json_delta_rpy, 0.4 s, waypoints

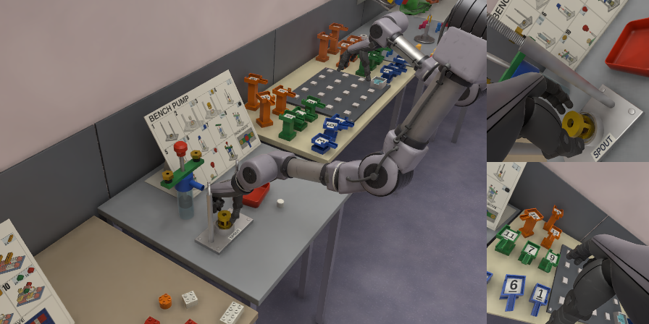R 581 -229 272, 0 0 -100, 100 0 0, 96, tips 15 -12 123, 26 105 124, 5 106 125, -16 106 122, -40 102 103. L 501 448 72, 0 19 -98, -100 -2 0, 49, tips 15 -15 125, 23 -80 126, 5 -78 126, -11 -40 66, -27 -38 60. Base. Camera -270 1100 966, 60 -56 -58, -68 -73 1

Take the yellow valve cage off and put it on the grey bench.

{"right": {"position": {"x": 0.0, "y": 0.1, "z": 0.0}, "thumb": {"thumb_x": 0.0, "thumb_y": 0.1, "thumb_z": 0.0}}, "left": {"position": {"x": 0.0, "y": -0.1, "z": -2.8}, "grip": 0.37, "thumb": {"thumb_x": 0.0, "thumb_y": -6.1, "thumb_z": 0.0}, "index": {"index_x": -1.3, "index_y": 9.5, "index_z": 0.0}, "middle": {"middle_x": 0.0, "middle_y": 8.4, "middle_z": 0.0}, "ring": {"ring_x": -0.1, "ring_y": -0.1, "ring_z": -0.1}, "little": {"little_x": -0.3, "little_y": -0.2, "little_z": -0.2}}, "base": {"forward": 0.2, "left": 0.1, "turn_left": 0.0}}
